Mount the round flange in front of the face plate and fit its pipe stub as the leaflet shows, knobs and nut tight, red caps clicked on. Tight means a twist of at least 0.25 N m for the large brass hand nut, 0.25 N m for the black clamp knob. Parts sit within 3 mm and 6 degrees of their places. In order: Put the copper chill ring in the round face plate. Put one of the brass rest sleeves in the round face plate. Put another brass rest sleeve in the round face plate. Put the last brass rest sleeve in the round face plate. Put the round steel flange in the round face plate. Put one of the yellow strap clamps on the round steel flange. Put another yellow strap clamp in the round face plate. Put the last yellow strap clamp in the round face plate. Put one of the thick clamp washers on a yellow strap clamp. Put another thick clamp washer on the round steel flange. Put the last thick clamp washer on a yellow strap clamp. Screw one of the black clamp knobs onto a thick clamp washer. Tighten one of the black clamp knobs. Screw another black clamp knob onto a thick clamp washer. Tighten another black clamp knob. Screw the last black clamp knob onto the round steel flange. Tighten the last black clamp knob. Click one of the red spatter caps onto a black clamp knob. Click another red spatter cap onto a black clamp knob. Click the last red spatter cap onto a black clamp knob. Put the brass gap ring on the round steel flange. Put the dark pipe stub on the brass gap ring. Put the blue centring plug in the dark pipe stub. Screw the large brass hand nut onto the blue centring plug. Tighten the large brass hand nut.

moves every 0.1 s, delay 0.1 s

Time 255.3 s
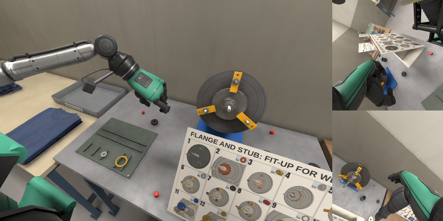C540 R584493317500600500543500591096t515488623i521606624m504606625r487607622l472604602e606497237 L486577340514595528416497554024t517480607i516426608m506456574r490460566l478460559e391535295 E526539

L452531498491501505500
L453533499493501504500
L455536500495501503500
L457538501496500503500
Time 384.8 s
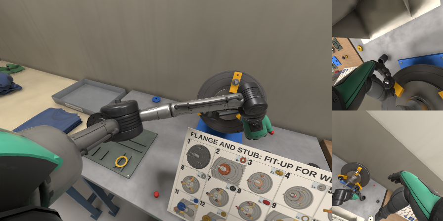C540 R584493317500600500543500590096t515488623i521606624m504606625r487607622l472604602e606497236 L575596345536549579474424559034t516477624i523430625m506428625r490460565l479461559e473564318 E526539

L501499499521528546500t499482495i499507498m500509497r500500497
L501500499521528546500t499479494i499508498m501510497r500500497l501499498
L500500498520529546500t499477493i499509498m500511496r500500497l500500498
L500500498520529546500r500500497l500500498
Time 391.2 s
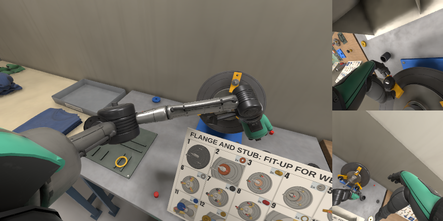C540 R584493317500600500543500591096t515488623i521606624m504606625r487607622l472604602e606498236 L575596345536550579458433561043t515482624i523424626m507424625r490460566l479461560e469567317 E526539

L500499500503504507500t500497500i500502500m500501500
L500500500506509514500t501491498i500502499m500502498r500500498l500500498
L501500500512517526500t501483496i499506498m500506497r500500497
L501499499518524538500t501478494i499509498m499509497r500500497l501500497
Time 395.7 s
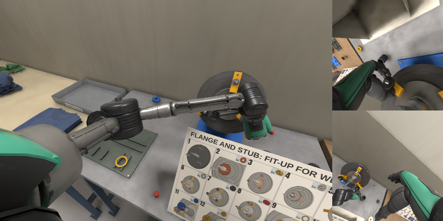C540 R584493317500600500543500590096t515488623i521606624m504606625r487607622l472604602e606497236 L575596345536549579474424560035t516478625i524429625m506428626r490460565l479461559e471564318 E526539

L501499499520528544500i499508498m500511496r500500497
L501500499520528546500t500475493i499510498m500514496r500500497l501499497
L501500499521528546500r500500497
L501500499521529546500t498475493r500500497l500500498
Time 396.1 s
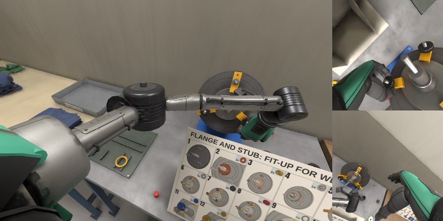C540 R584493317500600500543500590096t515488623i521606624m504606625r487607622l472604602e606497236 L575595345537549579553419525032t518477624i524431625m506430625r490460561l479460555e492549313 E526539

L501500499521529546500r500500497l500500498e533491476
L501500499519526543500e523504478
L501500499512516528500t497475492r500499498l500499498
L500500499505506511500e504507494
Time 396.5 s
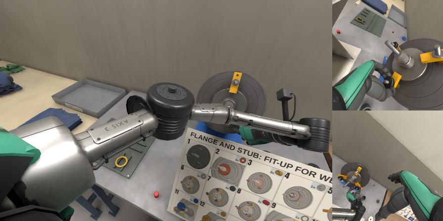C540 R584493317500600500543500590096t515488623i521606624m504606625r487607622l472604602e606497236 L575595345536550579590460484031t518477624i524431625m506430625r490460558l479460553e502548305 E526539

L500501499501502502500
L500501499r500499499l500499499
hold
Lt497481495i499507498m500510496
L500501499500500499500t499494499i500502500m500503499
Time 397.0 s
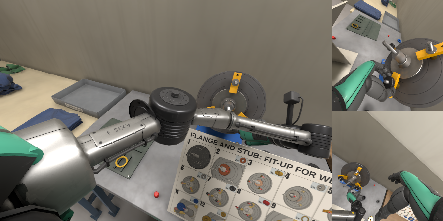C540 R584493317500600500543500590096t515488623i521606624m504606625r487607622l472604602e606498236 L576596345536550579591462482032t517477624i524431625m506429626r490459557l478459551e502549305 E526539

L500501499499499498500t500501500i500499500m500499500r500501501l500501501
L500501499497496493500t500501500i500499500m500499500
L500501499494491486500t500501500i500498500m500498500
L500500500488483473500t500501500i500498500m500498500
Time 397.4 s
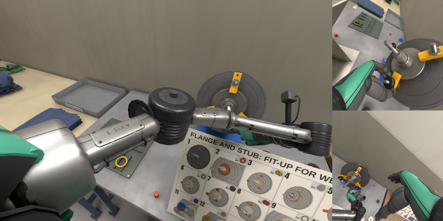C540 R584493317500600500543500590096t515488623i521606624m504606625r487607622l472604602e606498236 L576596345536550579588453490037t517480625i524429625m506428626r491460558l478460552e501550305 E526539

L499500501482476461500t499505500i500495500m500495500r500500501l501500501e477500520
L498500501480473456500t498507500i499492500m500494500r500500503l501501502e469497526
L498500500479472455500t498505500i500494500r500501504l501501505
L499500500478471454500t499502500m501498500
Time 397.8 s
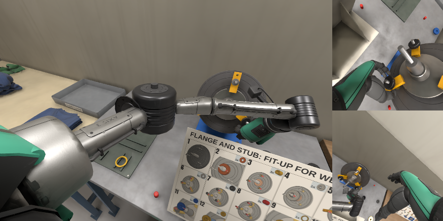C540 R584493317500600500543500591096t515488623i521606624m504606625r487607622l472604602e606497236 L575596345536549579550418528048t516485625i524422625m506422626r491460560l479460554e493550312 E526539

L499500500479471454500t499500500r499499504l500500503
L499500500480472454500r499499504l500500502
L499500500481474457500l500500502
L499500500487483473500r500500502
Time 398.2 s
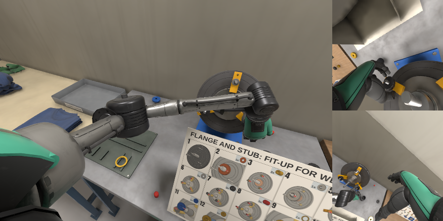C540 R584493317500600500543500591096t515488623i521606624m504606625r487607622l472604602e606497236 L575596345536549579476423559050t515486625i524421625m507421626r490460565l479461558e476561318 E526539

L500500500495494489500
hold
hold
hold
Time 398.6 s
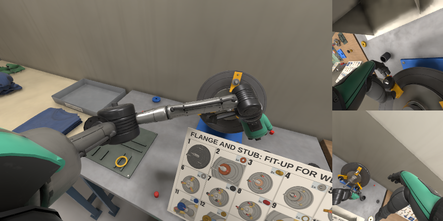C540 R584493317500600500543500591096t515488623i521606624m504606625r487607622l472604602e606497236 L575596345537550579458434562050t515486625i524421625m507421626r490460566l479461559e468567317 E526539

hold
L499499500
hold
hold
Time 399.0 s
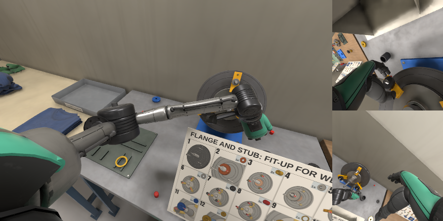C540 R584493317500600500543500591096t515488623i521606624m504606625r487607622l472604602e606497236 L575596345537550579458433562050t515486625i524421625m507421626r490460566l479461559e469567317 E526539

hold
L500499499501500501500t500494500i500506501m500506500
L500499499501501502500t500489500i500511501m500512500
L500499500503504507500t500491500i500509500m500508500
L500499500506509514500t500492499i499504499m500504499r500500499
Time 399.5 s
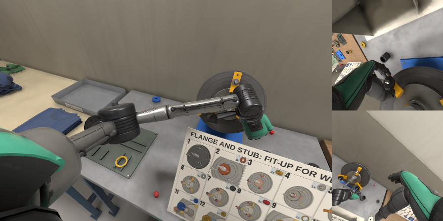C540 R584493317500600500543500591096t515488623i521606624m504606625r487607622l472604602e606497236 L575596345536549579462430561035t515479625i524429626m507429626r490460566l479461559e470566317 E526539

L500500500512517526500t501484496i499505498m499507497r500500497l500500498
L501500500518524538500t501475492i498510497m499511495
L501499500520527544500t501475492i499510497m500511495r500500497l501500497
L501499499520528546500t501474492i499512497m500513496r500500497
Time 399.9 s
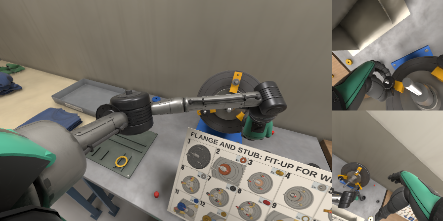C540 R584493317500600500543500591096t515488623i521606624m504606625r487607622l472604602e606497236 L575595345537549579518413546032t516477624i524430625m505429625r490460563l479461557e484555316 E526539

L500500499520529546500t500475493r500500497l501499498
L500500499521529546500r500500497l501499498
L500499500521528546500l500500498
L501499500519526543500t499474492r500499497l500500498e525500478
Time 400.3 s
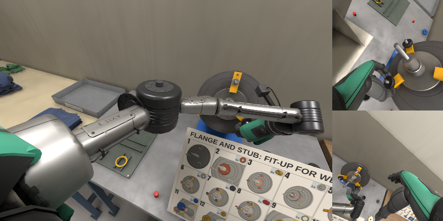C540 R584493317500600500543500591096t515488623i521606624m504606625r487607622l472604602e606497236 L576595345537550579580440500032t517477624i524431625m505430625r490460560l479460554e499546308 E526539

L501499499512517528500
L500500499r500499498l500499498
hold
hold
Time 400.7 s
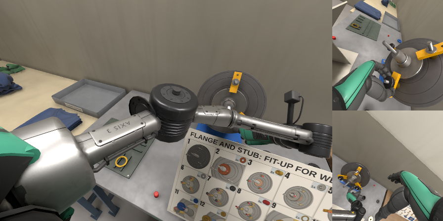C540 R584493317500600500543500591096t515488623i521606624m504606625r487607622l472604602e606497236 L576595345536550579591462483032t516477624i524431625m505430625r490459557l478459552e502548305 E526539

L500500499500500499500t499481495i499508499m501510497r500499499
L500500499500499498500t500493499i499503500m500503499r500499500
L500500500497496493500t500501500i500499500m499500500r500500501
L500500500494492486500t500501500m499499500
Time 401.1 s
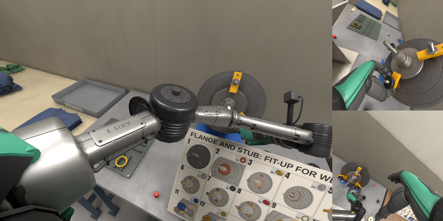C540 R584493317500600500543500591096t515488623i521606624m504606625r487607622l472604602e606497236 L576595345536550579590458486034t516478625i524430625m505428626r490458557l478459552e502548305 E526539

L499501500488484473500t500501500i500498500m500499500r500501500
L499501500482476462500t500502500i500498500m500498500e477506518
L499500501480472456500t500505500i500495500m500495500r500500501l500500502e470500523
L499500501479471455500t500507500i500494500m501494500r500500504l501502503e463504524
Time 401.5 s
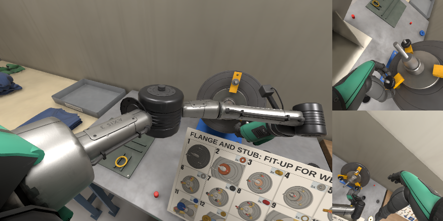C540 R584493317499600500543500591096t515488623i521606624m504606625r487607622l472604602e606497236 L575596345536550579558422522040t516481625i525426625m505426626r490459557l478459552e493550312 E526539

L499500500479471454500t500505500i499495500r500501503l500501505
L498501499479472454500t500502500r500501506l500501503
L499500499479472454500
L499499500480474457500r499499503l500500502e456539501
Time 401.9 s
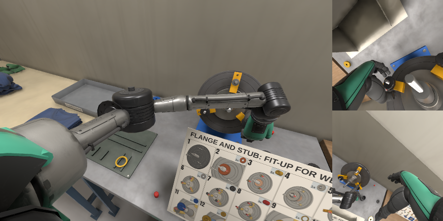C540 R584493317500600500543500591096t515488623i521606624m504606625r487607622l472604602e606498236 L575596344536550579485420557050t515486625i524422625m506421626r491460564l478461556e476559318 E526539

L499499501488483472500t500499500r500500502
L499500501496493489500
Lr500500501l501500502
hold
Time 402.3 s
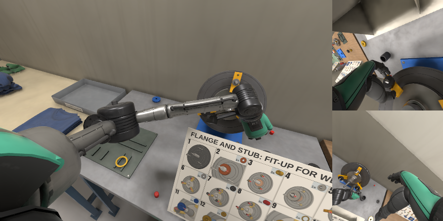C540 R584493317500600500543500591096t515488623i521606624m504606625r487607622l472604602e606497236 L575596345536549579457433561049t515485625i524422625m506421626r490460566l478461559e469566318 E526539

hold
hold
L500500499500501501500t500494500i500506500m500507500
L500500499501502502500t500489500i500511500m500512500
